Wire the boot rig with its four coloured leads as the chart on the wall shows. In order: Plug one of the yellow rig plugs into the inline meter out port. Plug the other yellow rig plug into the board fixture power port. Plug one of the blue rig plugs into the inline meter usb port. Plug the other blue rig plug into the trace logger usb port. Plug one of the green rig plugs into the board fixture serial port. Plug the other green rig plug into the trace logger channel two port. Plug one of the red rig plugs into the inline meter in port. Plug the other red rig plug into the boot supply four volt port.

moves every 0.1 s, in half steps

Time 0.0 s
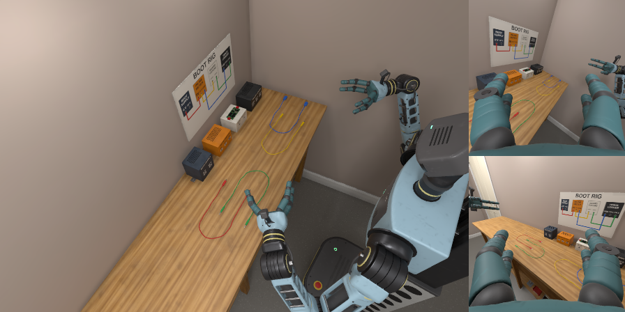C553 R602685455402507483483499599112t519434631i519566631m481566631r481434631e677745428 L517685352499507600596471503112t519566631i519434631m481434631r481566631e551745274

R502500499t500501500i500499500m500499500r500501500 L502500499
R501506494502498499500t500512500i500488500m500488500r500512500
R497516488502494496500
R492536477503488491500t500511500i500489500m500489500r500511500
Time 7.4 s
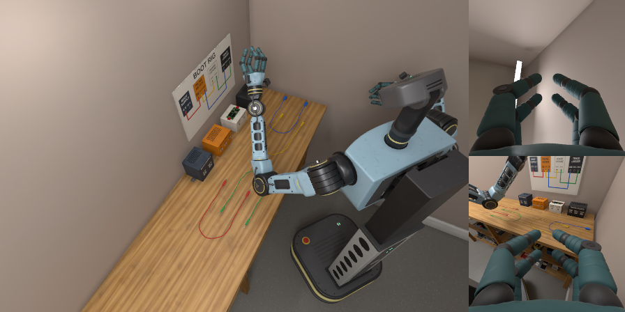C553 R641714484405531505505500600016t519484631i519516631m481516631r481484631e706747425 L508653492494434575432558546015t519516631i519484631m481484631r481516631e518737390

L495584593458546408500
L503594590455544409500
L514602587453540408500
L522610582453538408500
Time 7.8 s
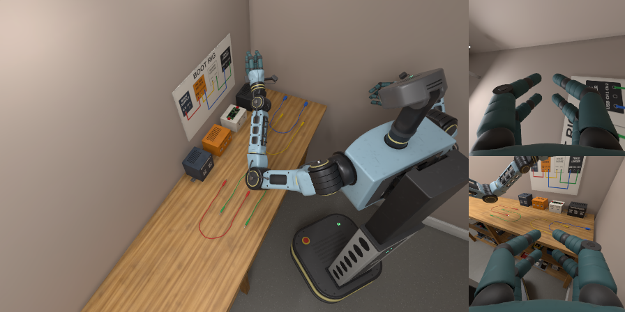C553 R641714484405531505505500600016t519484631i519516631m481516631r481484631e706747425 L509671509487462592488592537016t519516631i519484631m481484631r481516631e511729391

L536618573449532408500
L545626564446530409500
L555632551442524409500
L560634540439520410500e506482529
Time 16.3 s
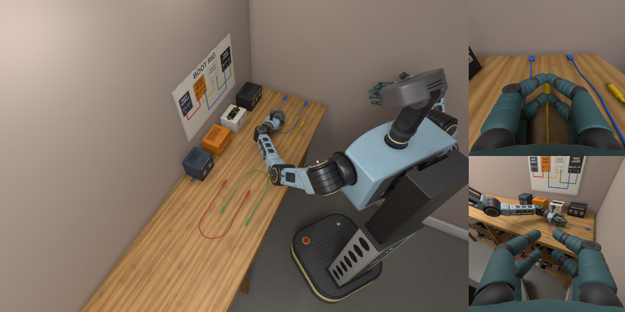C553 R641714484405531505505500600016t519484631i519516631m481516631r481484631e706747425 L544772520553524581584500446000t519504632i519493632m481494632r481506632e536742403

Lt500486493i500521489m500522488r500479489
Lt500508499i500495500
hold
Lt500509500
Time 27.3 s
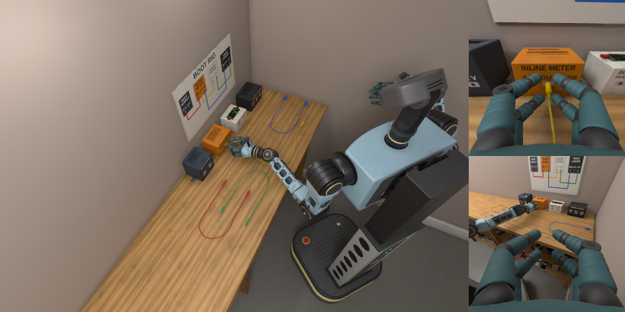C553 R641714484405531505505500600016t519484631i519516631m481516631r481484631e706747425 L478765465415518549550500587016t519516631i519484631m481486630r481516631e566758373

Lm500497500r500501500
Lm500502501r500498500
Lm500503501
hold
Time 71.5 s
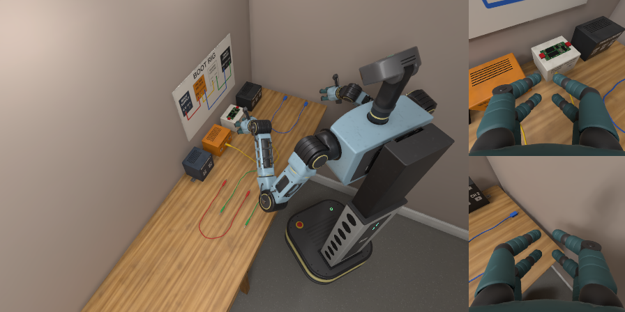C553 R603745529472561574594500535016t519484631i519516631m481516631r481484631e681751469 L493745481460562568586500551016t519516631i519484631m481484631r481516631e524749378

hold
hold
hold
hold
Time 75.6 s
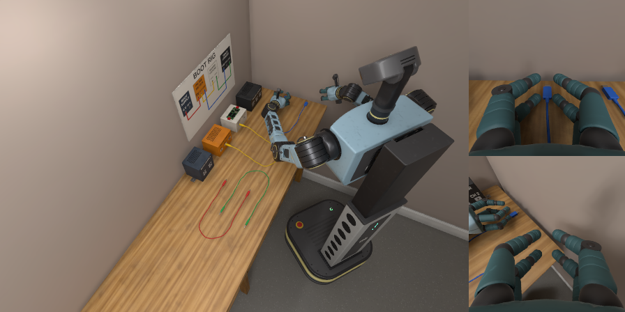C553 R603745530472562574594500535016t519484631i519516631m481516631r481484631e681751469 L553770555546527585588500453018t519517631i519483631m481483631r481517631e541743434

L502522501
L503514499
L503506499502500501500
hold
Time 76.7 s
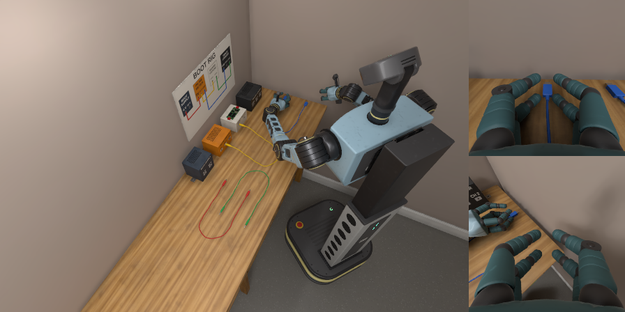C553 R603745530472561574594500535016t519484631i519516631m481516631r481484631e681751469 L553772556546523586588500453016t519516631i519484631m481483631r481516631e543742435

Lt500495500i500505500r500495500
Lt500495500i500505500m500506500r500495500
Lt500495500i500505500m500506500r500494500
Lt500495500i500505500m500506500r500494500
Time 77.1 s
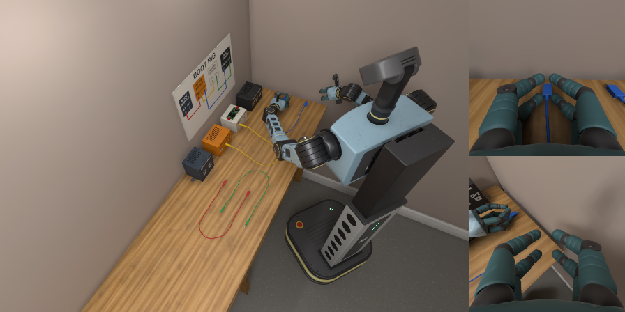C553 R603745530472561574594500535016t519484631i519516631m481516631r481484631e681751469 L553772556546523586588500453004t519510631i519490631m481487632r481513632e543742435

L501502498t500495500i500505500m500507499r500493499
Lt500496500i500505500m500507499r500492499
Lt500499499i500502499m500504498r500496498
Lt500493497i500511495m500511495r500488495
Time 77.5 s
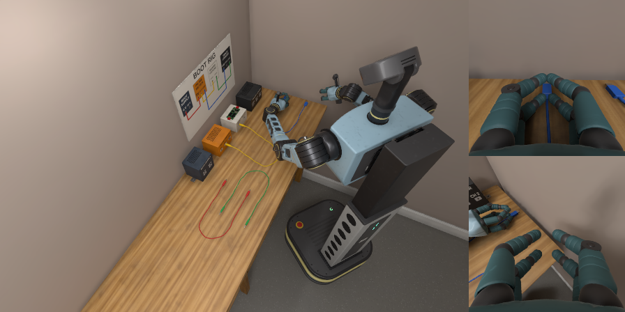C553 R603745530472561574594500535016t519484631i519516631m481516631r481484631e681751469 L553772556546523586588500453000t519506632i519493632m481492632r481510632e543742435

Lt500486492i500521488m500521488r500478488
Lt500479488i500530480m500530481r500469480
Lt500479488i500530480m500531480r500468480
Li500530480
hold
Lt500495496i500513492r500468479
Lt500511501i500495499m500520489r500479489
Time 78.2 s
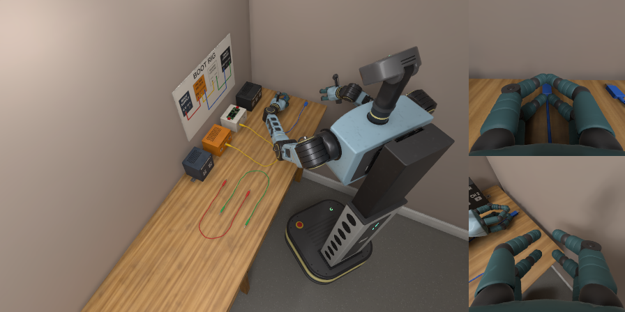C553 R603745530472561574594500535016t519484631i519516631m481516631r481484631e681751469 L554772556546523586588500453000t519504630i519494631m481493631r481508631e543742435

hold
Li500493500
Li500492501
hold
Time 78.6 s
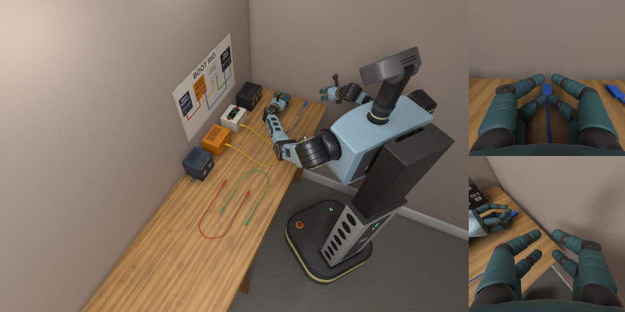C553 R603745530472561574594500535016t519484631i519516631m481516631r481484631e681751469 L554772556546523586588500453010t519515631i519488630m481493631r481508631e543742435

Lm500515492r500487494
hold
hold
hold
Le487496500
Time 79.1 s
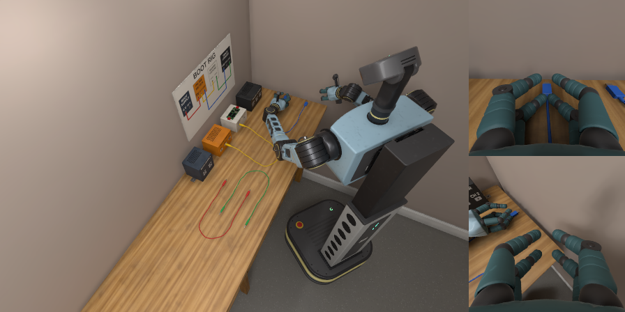C553 R603745530472561574594500535016t519484631i519516631m481516631r481484631e681751469 L553772556546523586588500453014t519515631i519485631m481493631r481509632e543742435

L499500497e474494498
Le465490498
Le462488499
Le464486500
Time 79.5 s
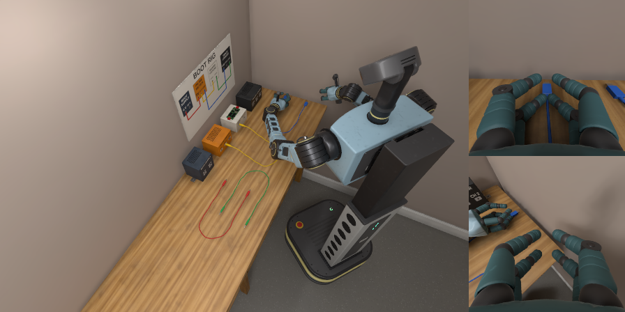C553 R603745530472562574594500535016t519484631i519516631m481516631r481484631e681750469 L553772556545523586588500453014t519515631i519485631m481493631r481509631e538741435

L500494496
L498482495
L495464488497496501500
L488448479497492501500
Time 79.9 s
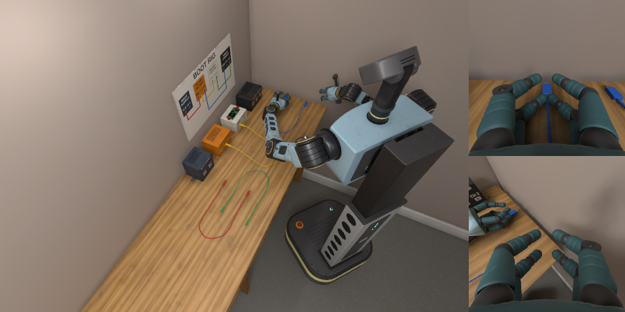C553 R603746530472562574594500535016t519484631i519516631m481516631r481484631e681750469 L553770555545524586589500454014t519515631i519485631m481493631r481509632e532740433

L480448463496484500500
L474454449496478500500
L473462438494474499500
L469466427495468497500r500488495
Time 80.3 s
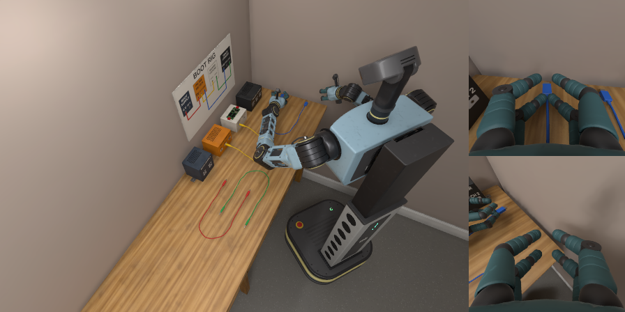C553 R603745530472562574594500535016t519484631i519516631m481516631r481484631e681750469 L548762548534528590594500465014t519515631i519485631m481493631r481509631e519739423

L461472421494460499500
L446478415491454500500e559570407
L439484412491452500500
L436488408491450500500
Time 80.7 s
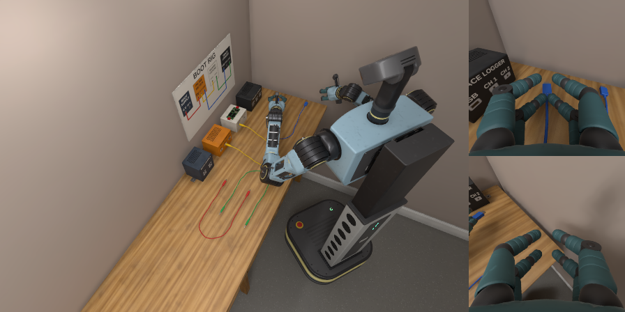C553 R603745530472562574594500535016t519484631i519516631m481516631r481484631e681751469 L540757534511532594599499489014t519515631i519485631m481493631r481509632e527751406

L437492407491450500500
L434494403491450500500
L435498401493450501500e574522431
L435500397493450501500
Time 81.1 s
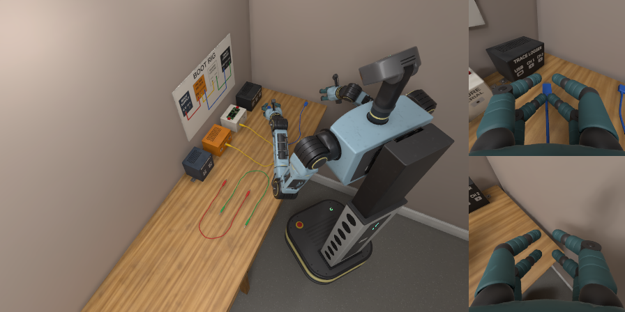C553 R603745530472562574594500535016t519484631i519516631m481516631r481484631e681750469 L529756517484536592598499518014t519515631i519485631m481493631r481509632e539757393

L434504394496452500500
L432506393497452501500
L432510393497452501500
L433512391499454502500e576492441
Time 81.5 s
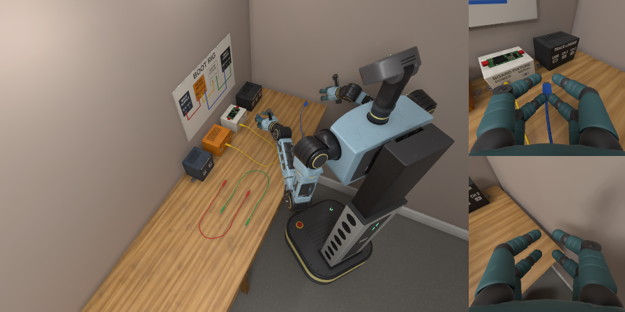C553 R603745530472562574594500535016t519484631i519516631m481516631r481484631e681750469 L516755498459537583590500544014t519515631i519485631m481493631r481509632e552758380

L433516391501454503500e572488444
L433518396503456504500
L434520403503456504500
L435522415505454504500
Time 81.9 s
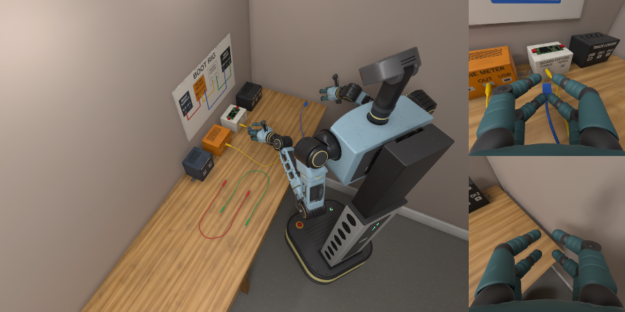C553 R603745530472562574594500535016t519484631i519516631m481516631r481484631e681751470 L504757480438534571575500566014t519515631i519485631m481493631r481509632e564755371

L436528431505454507500e579488516
L444530455505458507500e562494533
L462526477504472506500
L481518489501484503500
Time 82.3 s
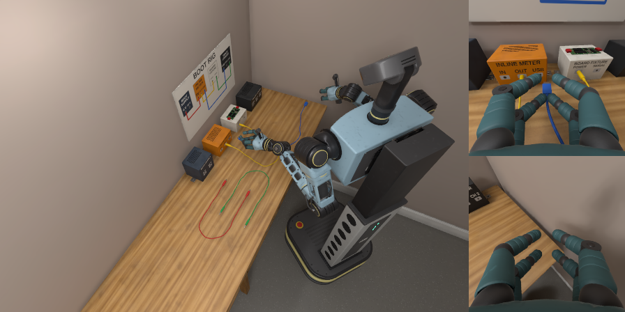C553 R603745530472562574594500535016t519484631i519516631m481516631r481484631e681751470 L494761471422528556558499581014t519515631i519485631m481493631r481509632e575754375

hold
hold
hold
hold
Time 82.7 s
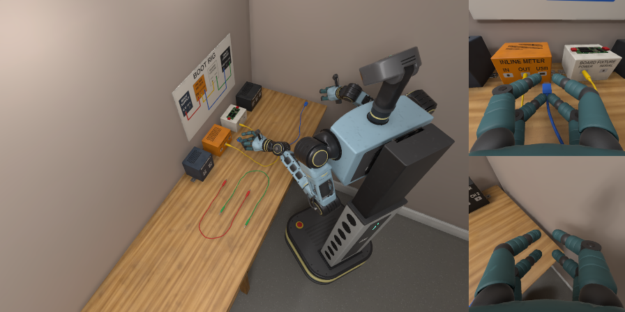C553 R603745530472562574594500535016t519484631i519516631m481516631r481484631e681751469 L493762471420528553556500583014t519515631i519485631m481493631r481509632e576754376

hold
hold
hold
L499500497
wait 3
Le487502494
Le469504485
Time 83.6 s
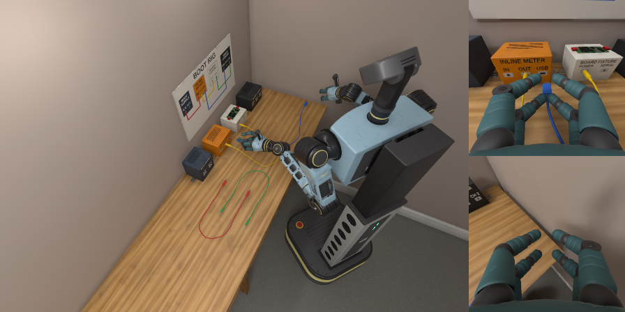C553 R603745530472562574594500535016t519484631i519516631m481516631r481484631e681751469 L493762471420528553555500583014t519515631i519485631m481493631r481509632e576754376

Le457506479
L491504500503494504500
L480510504505484507500e500508527
L480510504505482507500e514506536
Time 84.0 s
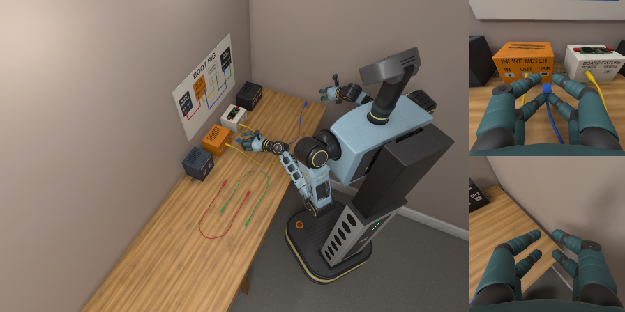C553 R603745530472562574594500535016t519484631i519516631m481516631r481484631e681751470 L491763471418526550552500585014t519515631i519485631m481493631r481509632e572755375

L489506504
hold
hold
hold
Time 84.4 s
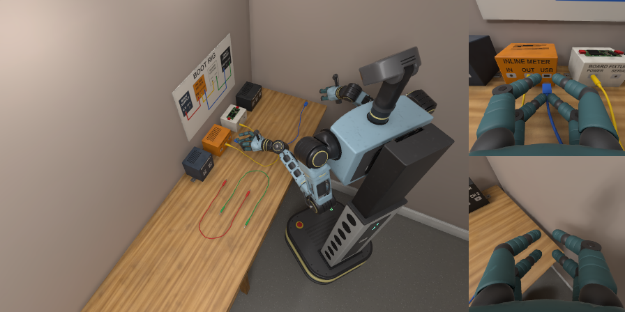C553 R603745530472562574594500535016t519484631i519516631m481516631r481484631e681751470 L490764471415524547548500588014t519515631i519485631m481493631r481509632e573755378

L496502500501502503500
L487502503502504505500
L482504505503506508500
L482502505504506506500
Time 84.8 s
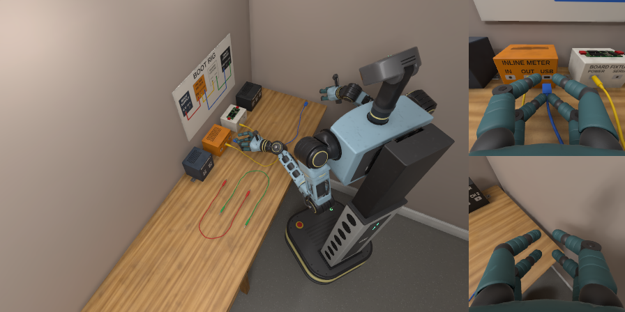C553 R603745530472562574594500535016t519484631i519516631m481516631r481484631e681751470 L488764472415521548550500587014t519515631i519485631m481493631r481509632e571756378

L487502505
L489500504501502503500
L491498505
L491498505
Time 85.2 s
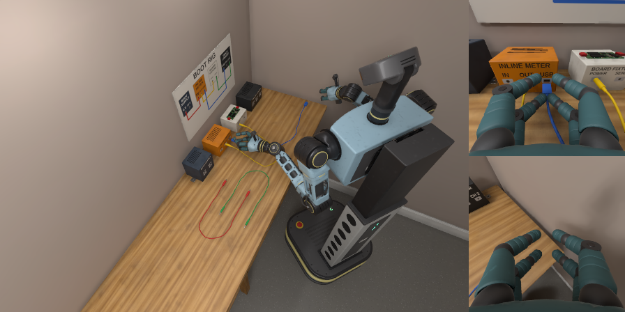C553 R603745530472562574594500535016t519484631i519516631m481516631r481484631e681751470 L486764473416519550551500586014t519515631i519485631m481493631r481509632e569756379

L489498504
L489500504
L492500503
hold
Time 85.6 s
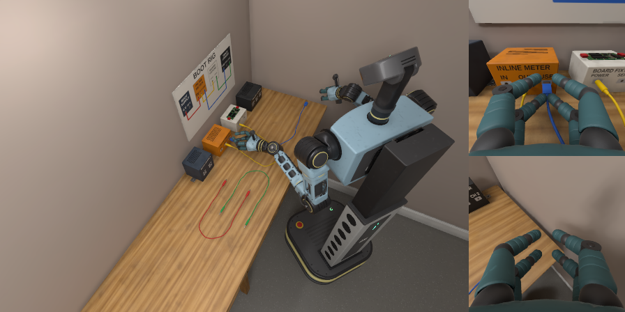C553 R603745530472561574594500535016t519484631i519516631m481516631r481484631e681751470 L484764474416519550551501586014t519515631i519485631m481493631r481509632e568757380

hold
hold
L489500504
L480500508
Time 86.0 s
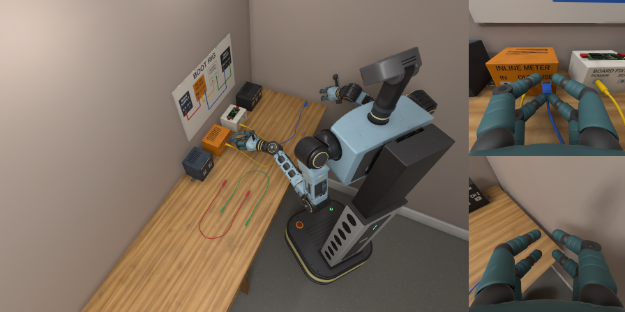C553 R603745530472561574594500535016t519484631i519516631m481516631r481484631e681751470 L484764474416519550551501586014t519515631i519485631m481493631r481509632e568757380

L475498510
L471500513m500511495r500491497
L473500509r500490496
L478500509r500491497
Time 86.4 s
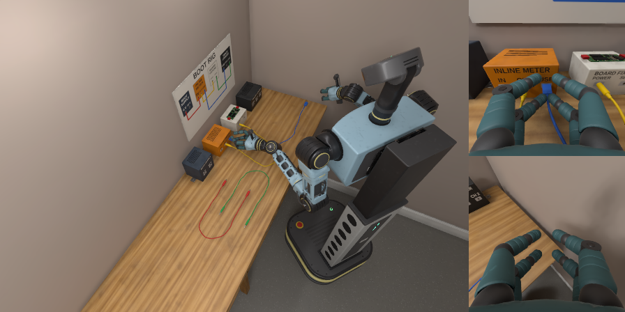C553 R604745529472561574594500535016t519484631i519516631m481516631r481484631e681751470 L483764475416520550551500586014t519515631i519485631m481493630r481509631e566757381

L479502507
L479504507
Lm500507497r500494498
L480502508
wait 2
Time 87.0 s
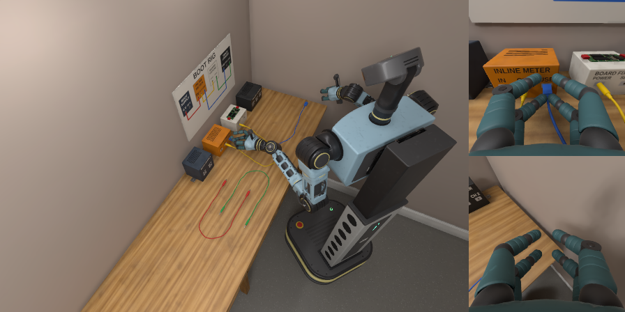C553 R604745529472561574594500535016t519484631i519516631m481516631r481484631e681751470 L482764475416520550552500586014t519515631i519485631m481493630r481509631e565757381

L489502504
L496502498
L502502496
L505502494
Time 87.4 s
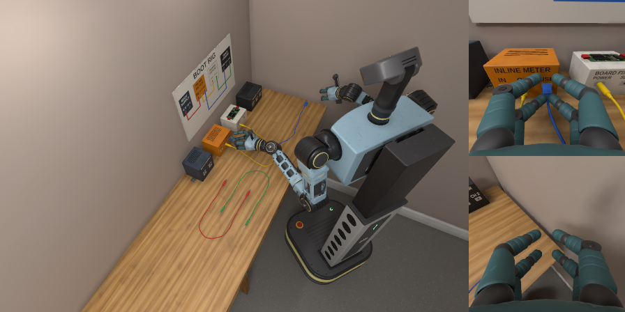C553 R603745530472561574594500535016t519484631i519516631m481516631r481484631e681751470 L483764475416520550551501586014t519515631i519485631m481493630r481509631e567757381

hold
L504498495
hold
Lr500495498
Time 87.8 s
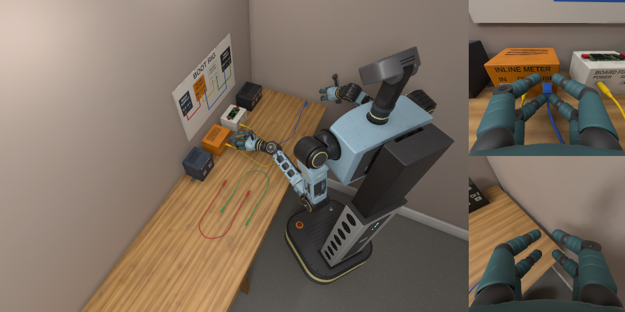C553 R603745530472562574594500535016t519484631i519516631m481516631r481484631e681751470 L483764475416519550551501586014t519515631i519485631m481493630r481509631e567757381

hold
Lt500501500m500490501r500507500
Lm500488501r500509500
Lm500487501r500509499
Lm500494500r500504499
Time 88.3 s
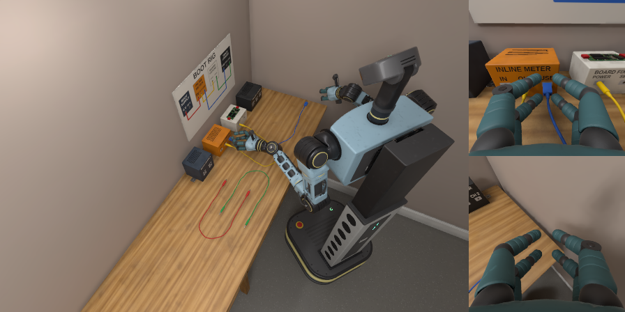C553 R603745530472561574594500535016t519484631i519516631m481516631r481484631e681751469 L483764474416519550551501586015t519516631i519485631m481484631r481516631e568757380

L500500500m500499500r500500499
Lm500502500r500498500
hold
hold
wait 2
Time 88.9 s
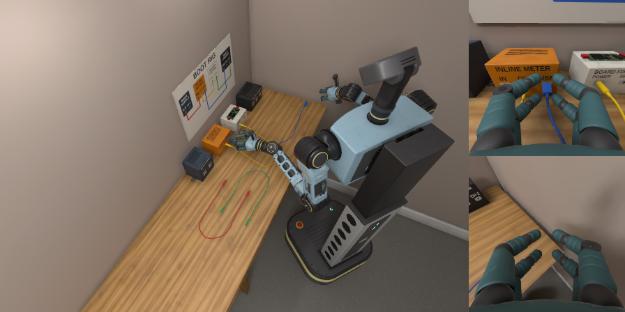C553 R603745530472562574594500535016t519484631i519516631m481516631r481484631e681751470 L483764475416519550551501586015t519516631i519485631m481484631r481516631e568757381

L504492495500502500500e494498490
L512484493e495498484
L524470492497508496500
L534462494494514495500
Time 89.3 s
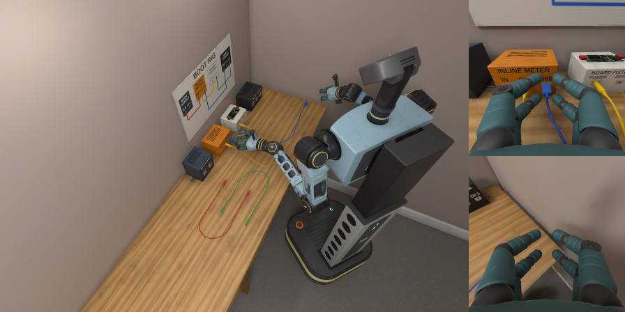C553 R603745530472562574594500535016t519484631i519516631m481516631r481484631e681751469 L485762474417520551553501585015t519516631i519485631m481484631r481516631e567757378

L540458504488524492500
L543462512485532490500
L543466521484538488500
L540470524482540487500
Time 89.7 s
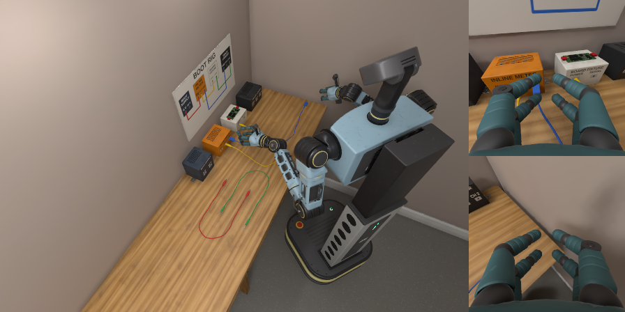C553 R603745530472562574594500535016t519484631i519516631m481516631r481484631e681751470 L493755476428529563566504575015t519516631i519485631m481484631r481516631e558756371

L539472526482542487500e397488483
L538474527480542486500e394484493
L538476527480542486500e396480503
L535476528480542486500e403478512
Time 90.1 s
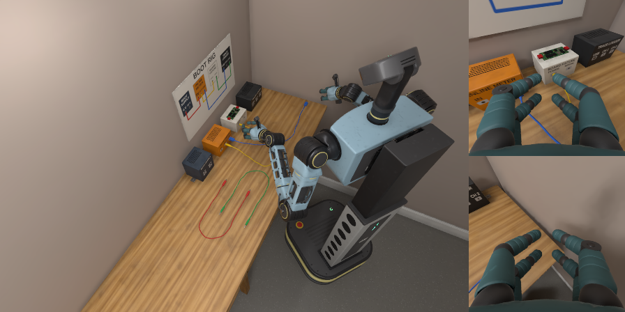C553 R603745530472561574594500535016t519484631i519516631m481516631r481484631e681751470 L500751481448543574583505555015t519516631i519485631m481484631r481516631e541753369

L535476528482540487500e409476522
L535476528482540487500
L532478529482540487500
L531478528482536487500
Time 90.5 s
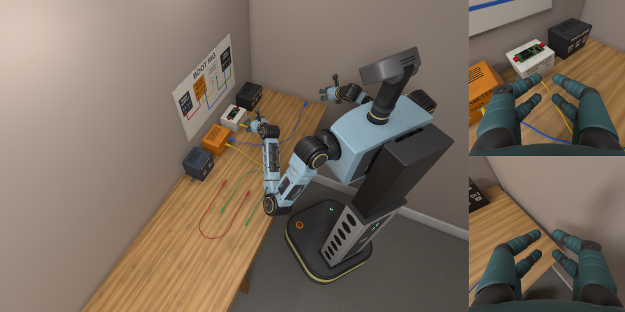C553 R603745530472561574594500535016t519484631i519516631m481516631r481484631e681750469 L507748487471555579595503533015t519516631i519485631m481484631r481516631e526749374

L523480520487530489500
L518486513490522493500
L511490505495512496500
hold
